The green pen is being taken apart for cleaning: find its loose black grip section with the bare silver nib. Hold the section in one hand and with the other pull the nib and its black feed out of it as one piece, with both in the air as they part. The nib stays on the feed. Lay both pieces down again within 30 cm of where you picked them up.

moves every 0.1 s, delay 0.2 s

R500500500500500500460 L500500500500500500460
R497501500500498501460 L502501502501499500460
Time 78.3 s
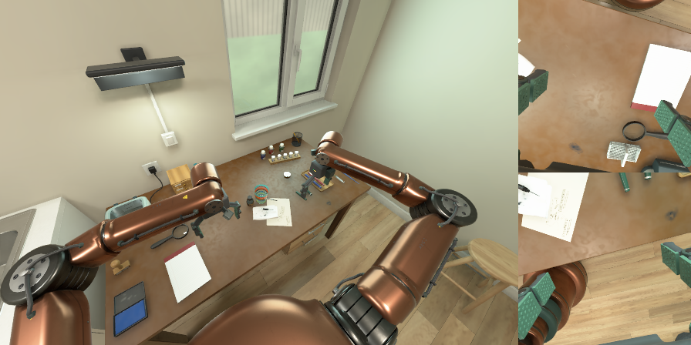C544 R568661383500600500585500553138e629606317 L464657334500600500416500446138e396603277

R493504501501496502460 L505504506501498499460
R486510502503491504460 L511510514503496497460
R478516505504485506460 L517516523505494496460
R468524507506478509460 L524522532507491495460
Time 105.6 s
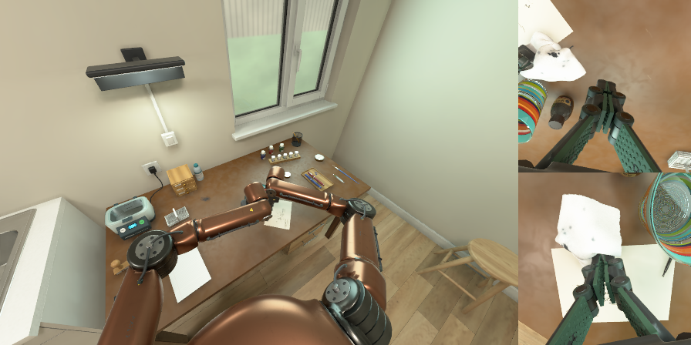C544 R516708388493600500500500600002e597648342 L490695368487597522414500450000e432621293

R497471499
R496472499
R497476498
R497481499
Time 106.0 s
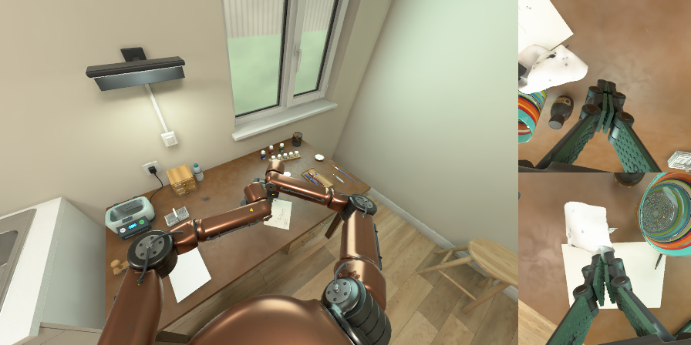C544 R515697388493600500500500600002e597644344 L490695368487597522414500450000e432621293

R498487499
R499493500
hold
hold
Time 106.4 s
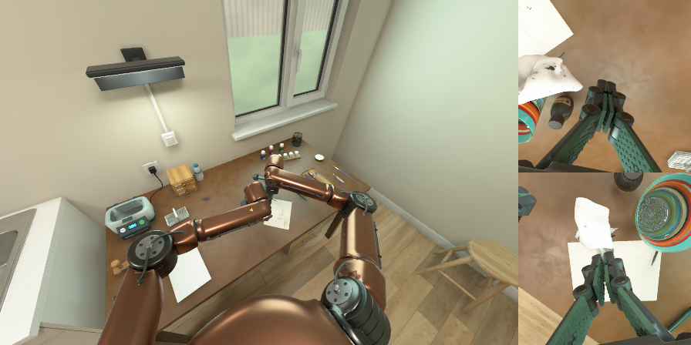C544 R514692388493600500499500600002e596642345 L490695368487597522414500450000e432621293

hold
hold
hold
hold
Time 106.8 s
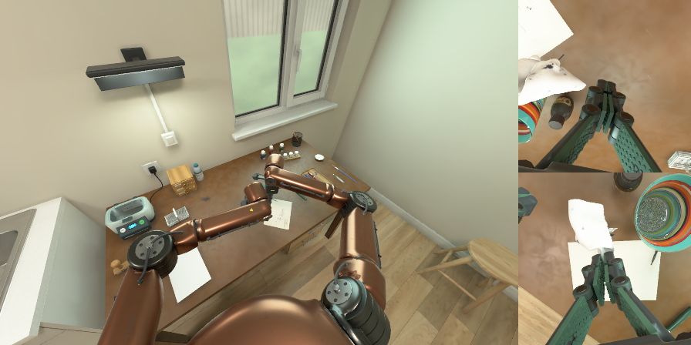C544 R514692388493600500499500600002e596642345 L490695368487597522414500450000e432621293

hold
hold
hold
hold
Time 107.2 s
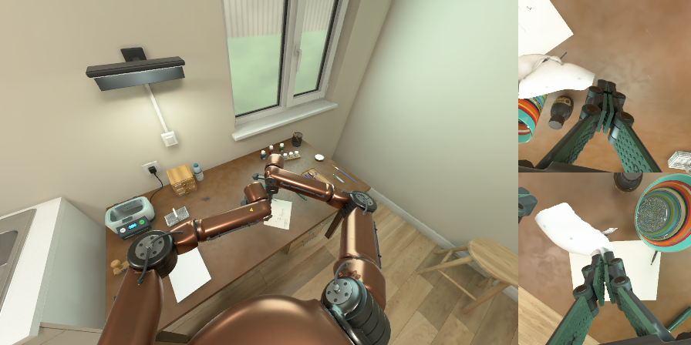C544 R514692388493600500499500600002e596642345 L490695368487597522414500450000e432621293

hold
hold
hold
hold
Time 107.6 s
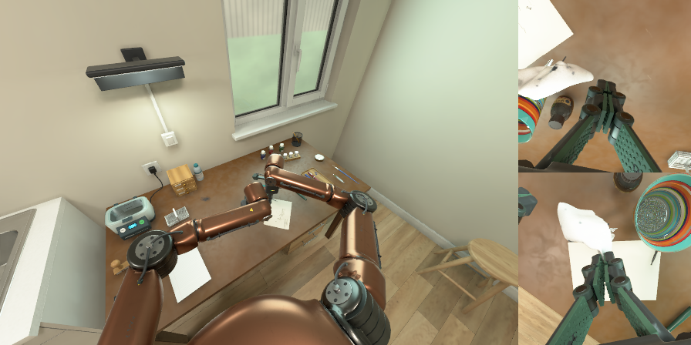C544 R514692388493600500499500600002e596642345 L490695368487597522414500450000e432621293

hold
hold
hold
hold
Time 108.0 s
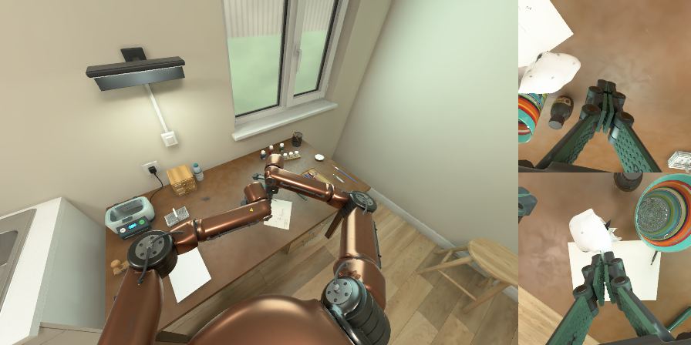C544 R514692388494600500499500600002e596642345 L490695368487597522414500450000e432621293

hold
hold
hold
R499499499
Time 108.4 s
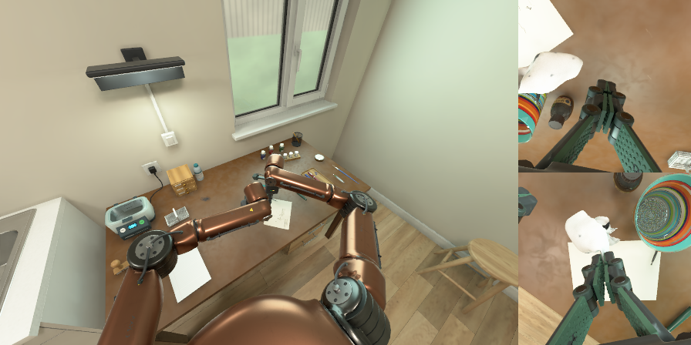C544 R514692388493600500499500600002e596642345 L490695368487597522414500450000e432621293

hold
hold
hold
hold
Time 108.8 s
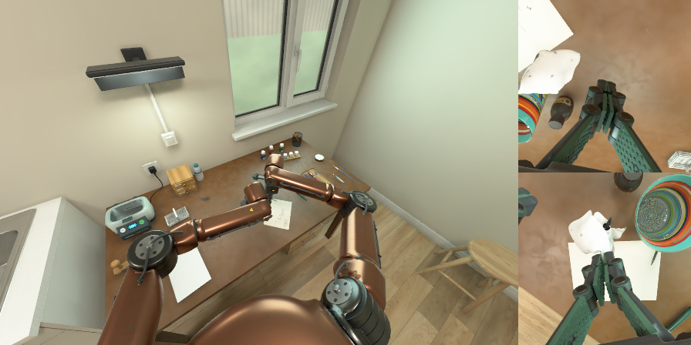C544 R514692388493600500499500600002e596642345 L490695368487597522414500450000e432621293

hold
hold
hold
hold
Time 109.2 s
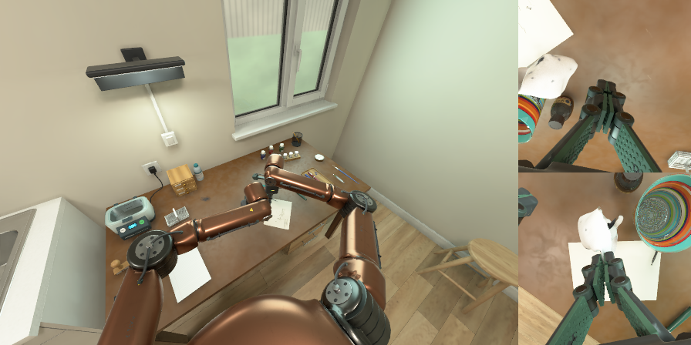C544 R514692388493600500499500600002e596642345 L490695368487597522414500450000e432621293

hold
hold
hold
hold
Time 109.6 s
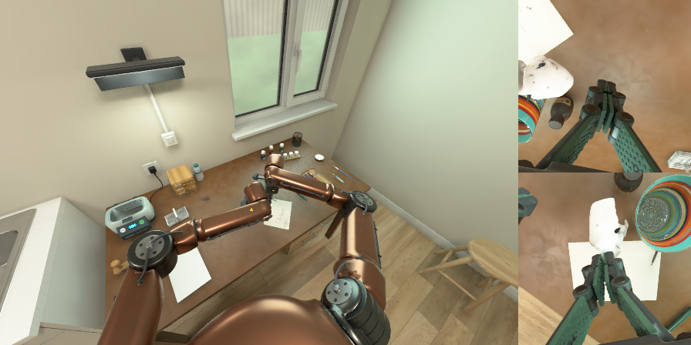C544 R514692388493600500499500600002e596642345 L490695368487597522414500450000e432621293

hold
hold
hold
hold
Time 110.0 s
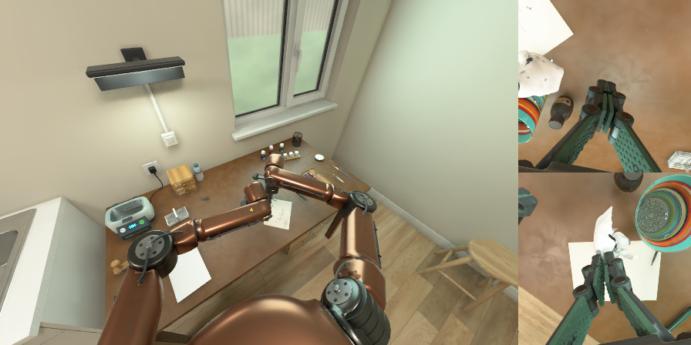C544 R514692388493600500499500600002e596642345 L490695368487597522414500450000e432621293

hold
hold
hold
hold
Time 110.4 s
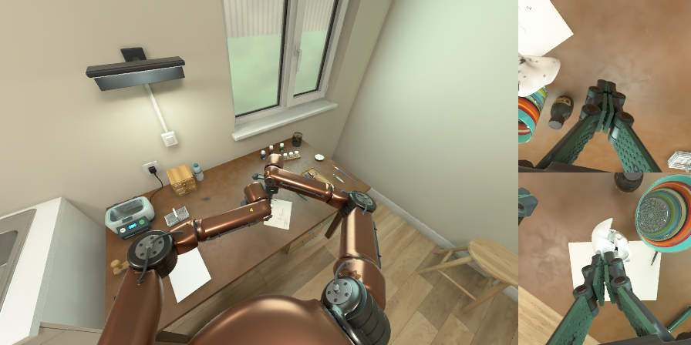C544 R514692388494600500499500600002e596642345 L490695368487597522414500450000e433621293

hold
hold
hold
R500500500500500501500
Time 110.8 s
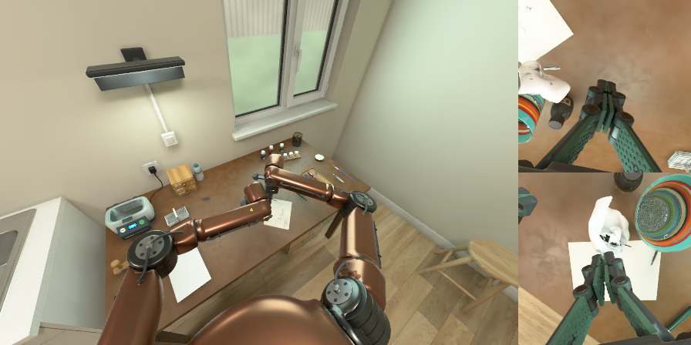C544 R514692388494600500499500600002e596642345 L490695368487597522414500450000e432621293

hold
hold
R500499499
hold
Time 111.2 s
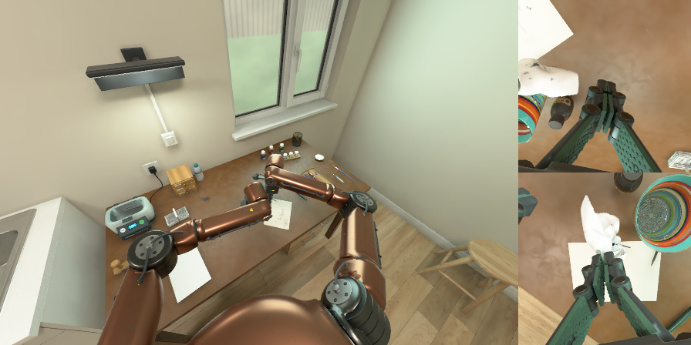C544 R514692388493600500499500600002e596642345 L490695368487597522414500450000e432621293

hold
hold
hold
hold
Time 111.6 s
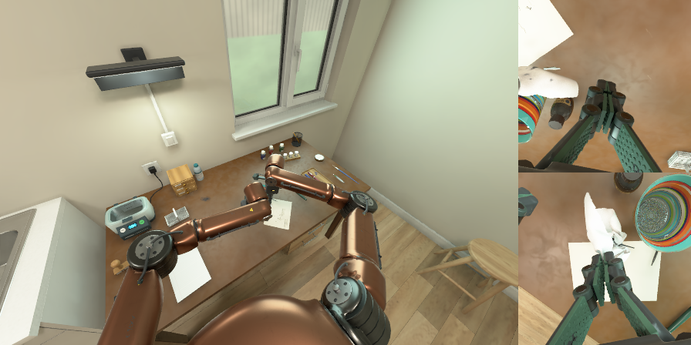C544 R514692388493600500499500600002e596642345 L490695368487597522414500450000e432621293

R500497499 L496499497500502500500
R501494498 L492499494501505500500
R501488497 L484498489502511500500
R502484496 L478498484502515500500e461494491
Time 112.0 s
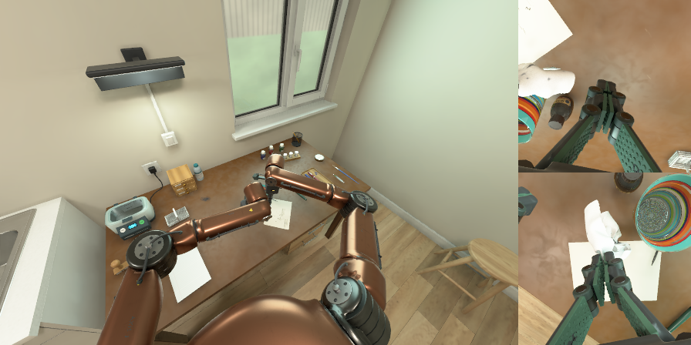C544 R514691388493600500499500600002e596641345 L488695367487597523412500452000e430621292

R502481495 L473497480502518500500
R501481493 L471498478502520500500
R498484489500502500500 L470498478502521500500
R493488485500503499500e501490502 L470498478502521501500
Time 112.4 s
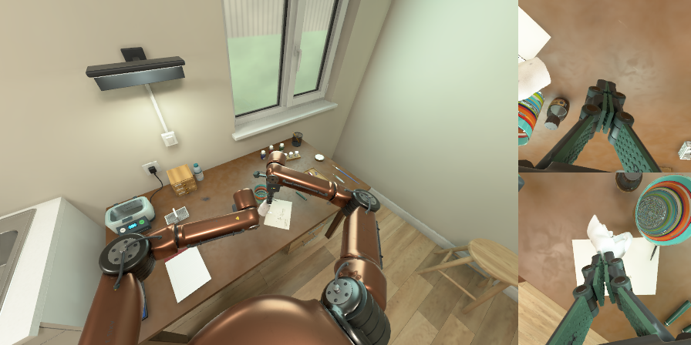C544 R515685386493600500500500600002e597638345 L480694361493596528404501471000e414619288

R488494479500505499500e499488503 L470497478501520501500
R483498475499506500500e496491504 L470497478501520501500
R481500473499507500500 L470497479502520500500
R479501472499507500500 L471498479502520500500
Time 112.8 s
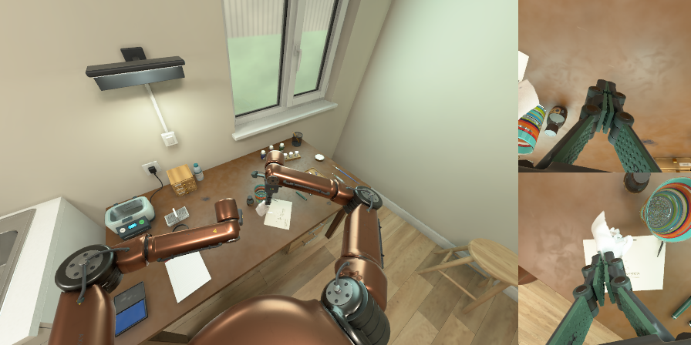C544 R512682379493600501505499600002e597635346 L469693353500595532400501497000e398618279

R479501472500507500500 L476499482501517500500
R479501472500507501500 L482498487501513500500
R481500473500507501500 L490499492500507500500
R482501475499507501500e489500505 L495499496500503500500e495495495
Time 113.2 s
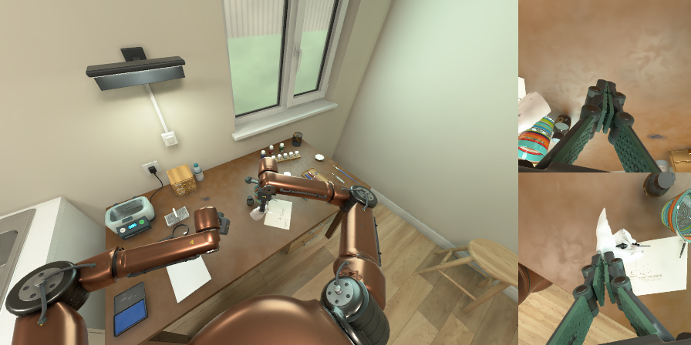C544 R505682369493600502514499599002e594637347 L460693346507594534402500519000e386617270

R486501480499505500500e491494505
R491501487499504500500e494491504
R495500493e497494502
R498500497
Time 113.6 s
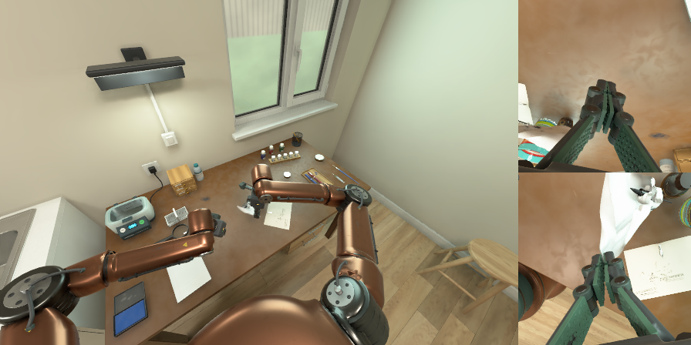C544 R499683362493600502521500598002e590636349 L459693346508594533402500522000e384616269

R500500499500500500500
hold
R500499500
hold
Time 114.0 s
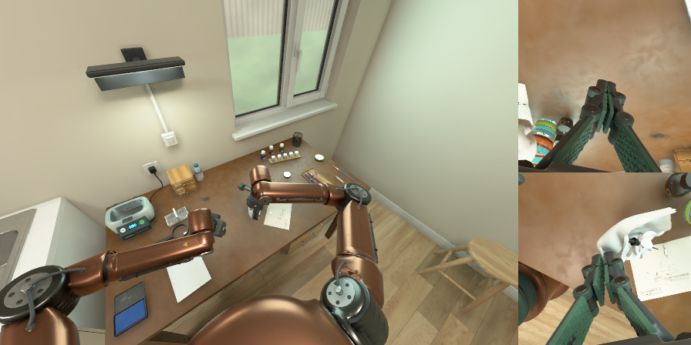C544 R498683361493600502522500598002e590635349 L459693346508594533402500522000e384616269

hold
hold
hold
hold
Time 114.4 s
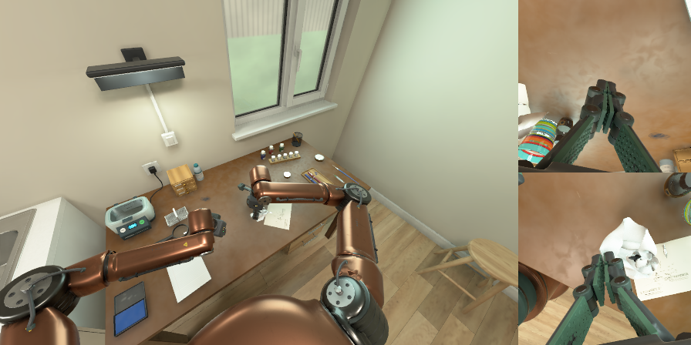C544 R498683361493600502522500598002e590635349 L459693346508594533402500522000e384616269

hold
hold
hold
hold
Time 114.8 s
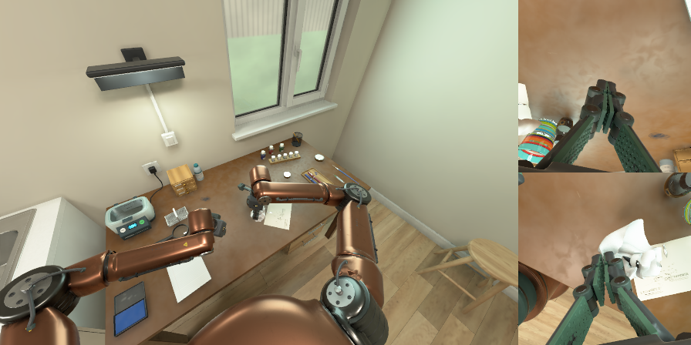C544 R498683361493600502522500598002e590635349 L459693346508594533402500522000e384616269

hold
hold
hold
hold
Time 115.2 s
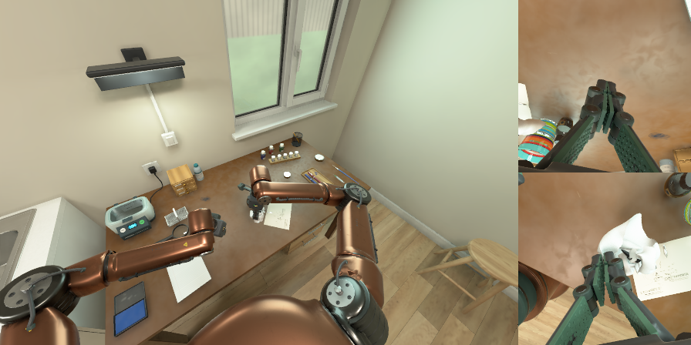C544 R498683361493600501522500598002e590635349 L459693346508594533402500522000e384616269

hold
hold
hold
hold
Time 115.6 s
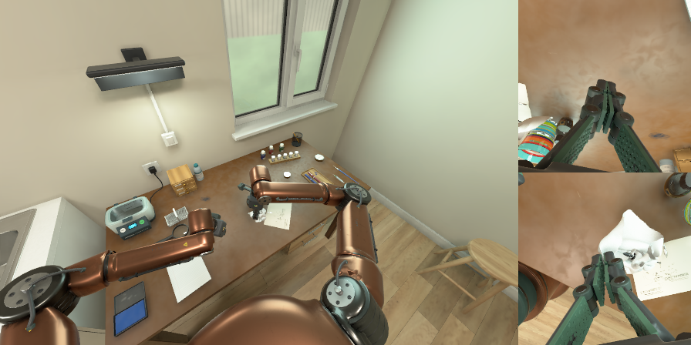C544 R498683361493600501522500598002e590635349 L459693346508594533402500522000e384616269

hold
hold
hold
hold
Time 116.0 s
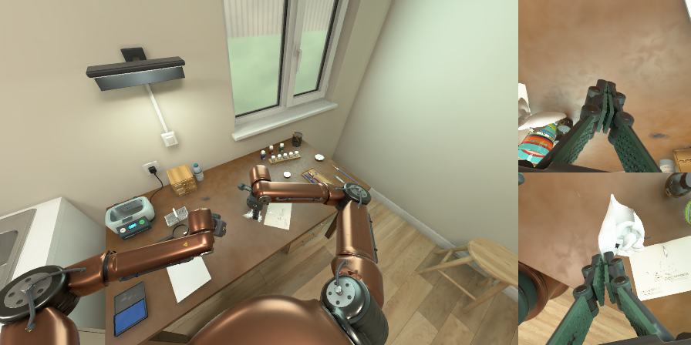C544 R498683361493600501522500598002e590635349 L459693346508594533402500522000e384616269

hold
hold
hold
hold
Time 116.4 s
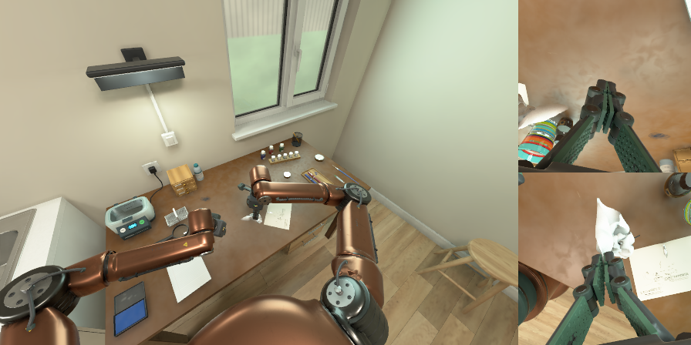C544 R498683361493600502522500598002e590635349 L459693346508594533402500522000e384616269

hold
hold
hold
hold
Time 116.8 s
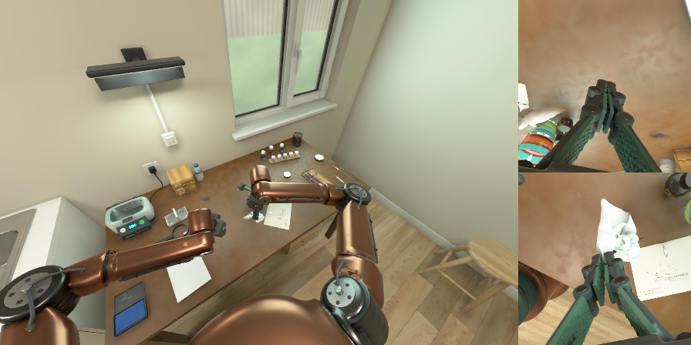C544 R498683361493600502522500598002e590635349 L459693346508594533402500522000e384616269

hold
hold
hold
hold
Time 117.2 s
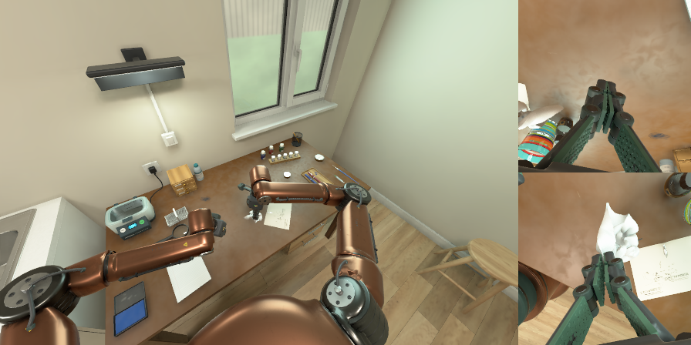C544 R498683361493600502522500598002e590635350 L459693346508594533402500522000e384616269

hold
hold
hold
hold
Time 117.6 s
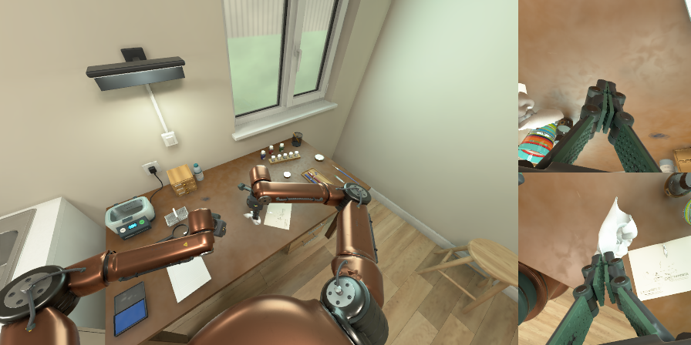C544 R498683361493600502522500598002e590635349 L459693346508594533402500522000e384616269

hold
hold
hold
hold
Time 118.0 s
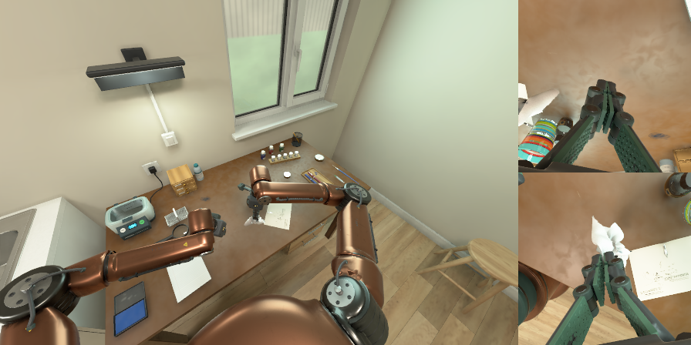C544 R498683361493600502522500598002e590635349 L459693346508594533402500522000e384616269

hold
hold
hold
hold
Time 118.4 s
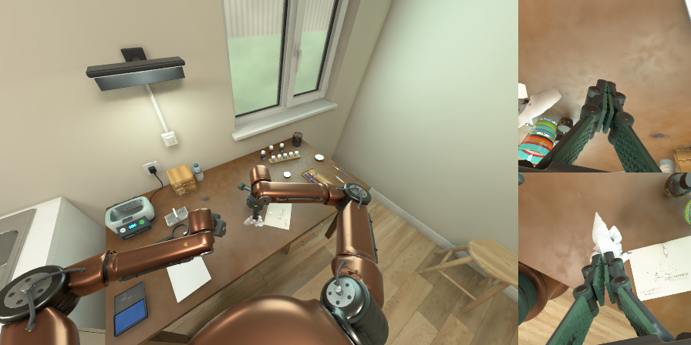C544 R498683361493600502522500598002e590635349 L459693346508594533402500522000e384616269

hold
hold
hold
hold
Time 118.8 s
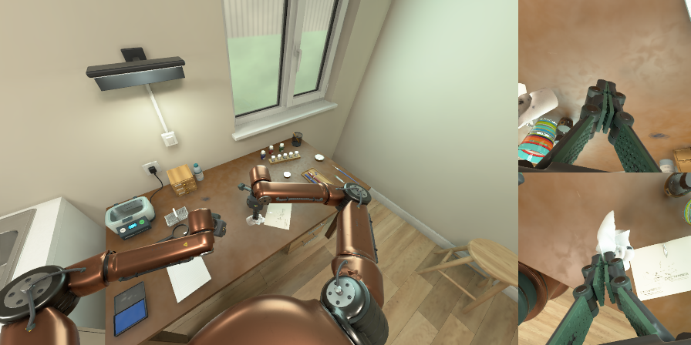C544 R498683361493600502522500598002e590635349 L459693346508594533402500522000e384616269

hold
hold
hold
hold
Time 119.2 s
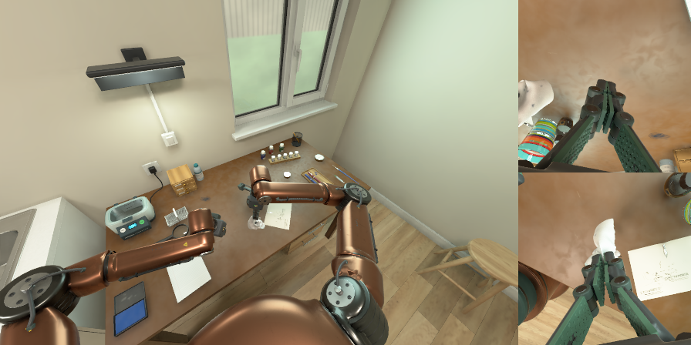C544 R498683361493600502522500598002e590635349 L459693346508594533402500522000e384616269

hold
hold
hold
hold
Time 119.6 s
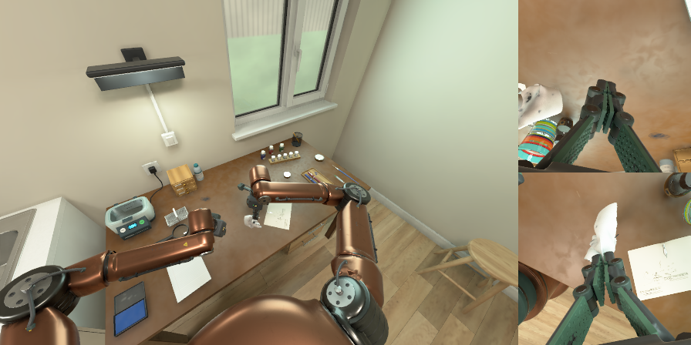C544 R498683361493600501522500598002e590635349 L459693346508594533402500522000e384616269

hold
hold
hold
hold
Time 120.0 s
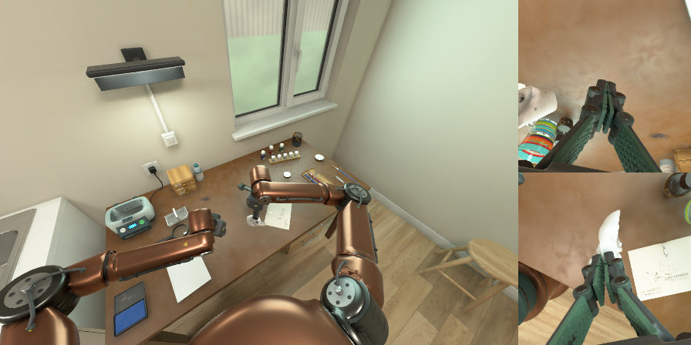C544 R498683361493600501522500598002e590635349 L459693346508594533402500522000e384616269

hold
hold
hold
hold
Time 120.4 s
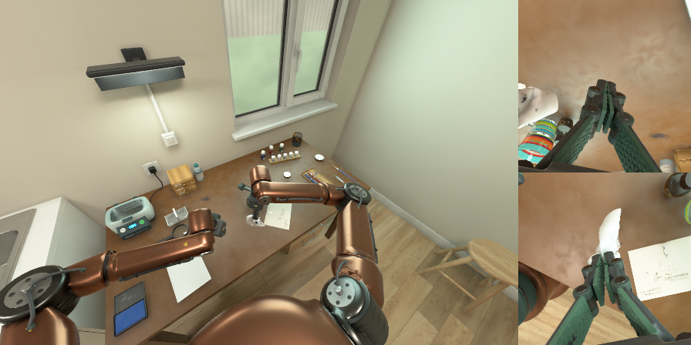C544 R498683361493600501522500598002e590635349 L459693346508594533402500522000e384616269

hold
hold
hold
hold
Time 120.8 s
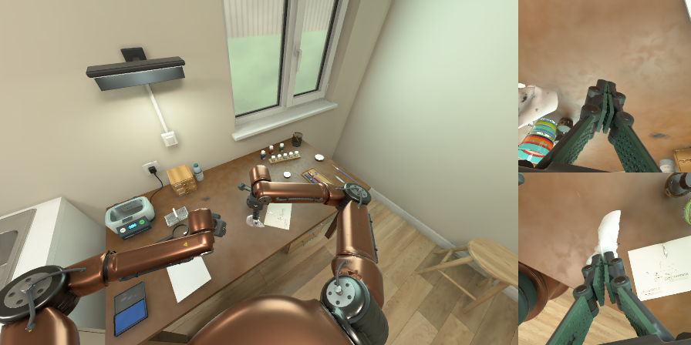C544 R498683361493600501522500598002e590635349 L459693346508594533402500522000e384616269

hold
hold
hold
hold
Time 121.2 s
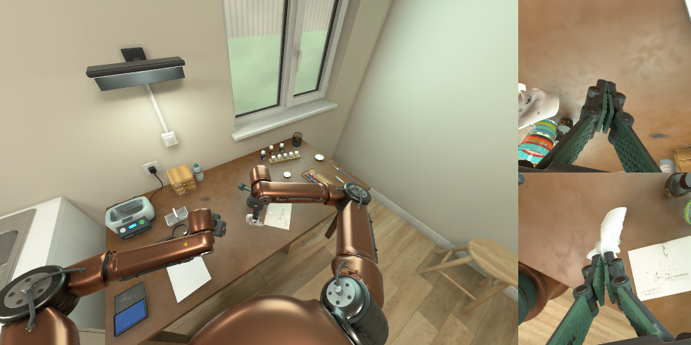C544 R498683361493600502522500598002e590635349 L459693346508594533402500522000e384616269

hold
hold
hold
hold
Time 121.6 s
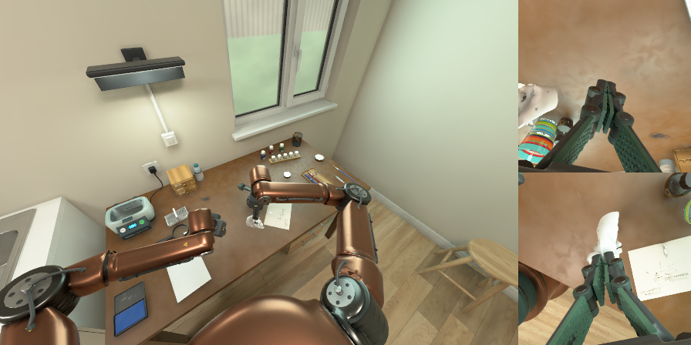C544 R498683361493600502522500598002e590635349 L459693346508594533402500522000e384616269

hold
hold
hold
hold
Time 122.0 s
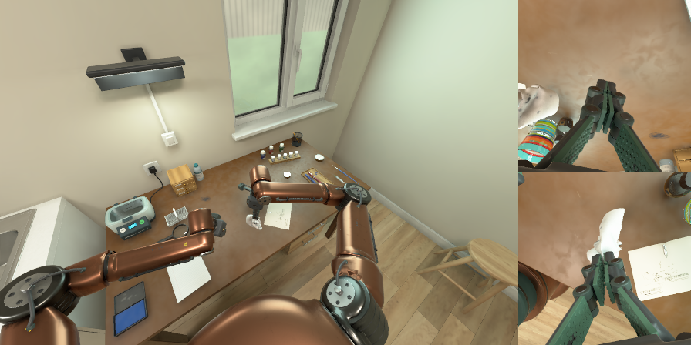C544 R498683361493600502522500598002e590635349 L459693346508594533402500522000e384616269

hold
hold
hold
hold
